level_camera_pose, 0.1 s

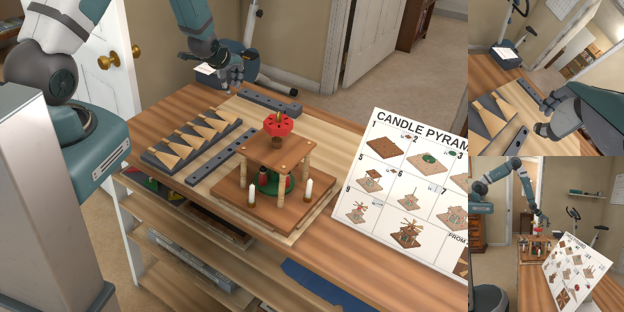R -11 646 1117, 9 99 8, 54 -12 83, 23, tips 15 28 124, 24 66 125, 7 66 125. Base. Camera 843, 0 63 78, 100 1 0
R497661529509599508554488583023t500500500i500500500m500500500 B500500500

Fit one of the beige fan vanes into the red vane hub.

R492670540501599512558490581023
